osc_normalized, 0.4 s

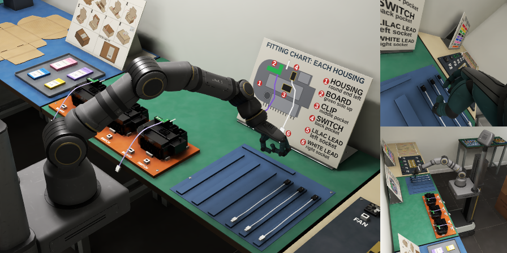R 579 -270 107, 0 -5 -100, 26 -96 5, 11, tips 14 22 90, 15 56 92, 5 36 62. Base. Camera -518 -1065 1079, 58 61 -55, 72 -69 -1

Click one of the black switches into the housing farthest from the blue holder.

[0.056, -0.162, -0.324, -0.020, -0.008, -0.319, 0.71, 0.000, 0.000, 0.000, 0.000, 0.000, 0.000, 0.000, 0.000, 0.000, 0.000, 0.000, 0.000]
